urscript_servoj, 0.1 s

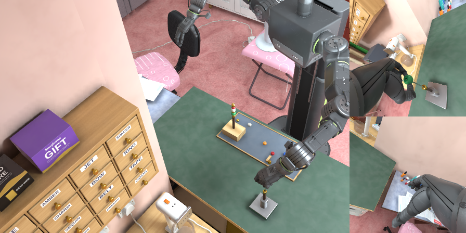R joints 0 107 13 121 89 -61 39, 456 -350 316, 0 0 -100, 100 0 0, 81, tips 13 -10 103, 18 89 104, 3 90 105, -11 90 102, -24 88 86. L joints 77 49 -53 44 86 -72 -38, 650 446 219, 0 0 -100, -89 45 0, 9, tips 14 -24 91, 15 -53 91, 5 -37 55, -9 -36 49, -18 -34 44. Torso joints 769. Base. Camera 1162 920 1433, -26 -60 -76, -83 53 -14
servoj([-0.0060, 1.8759, 0.2253, 2.1180, 1.5540, -1.0640, 0.6845]) # right
rq_move(0) # right
set_thumb([0.013, -0.010, 0.103]) # right
set_index([0.018, 0.089, 0.104]) # right
set_middle([0.003, 0.090, 0.105]) # right
set_ring([-0.011, 0.090, 0.102]) # right
set_little([-0.024, 0.088, 0.086]) # right
servoj([1.3460, 0.8511, -0.9241, 0.7764, 1.5072, -1.2628, -0.6622]) # left
rq_move(228) # left
set_thumb([0.014, -0.024, 0.091]) # left
set_index([0.015, -0.053, 0.091]) # left
set_middle([0.005, -0.037, 0.055]) # left
set_ring([-0.009, -0.036, 0.049]) # left
set_little([-0.018, -0.034, 0.044]) # left
set_torso([0.769])
set_base([0.000, 0.000, 0.0000])

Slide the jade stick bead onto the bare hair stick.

servoj([1.3201, 0.8502, -0.9191, 0.7746, 1.5111, -1.2414, -0.6725]) # left
rq_move(255) # left
set_thumb([0.014, -0.026, 0.089]) # left
set_index([0.016, -0.048, 0.090]) # left
set_ring([-0.009, -0.035, 0.049]) # left
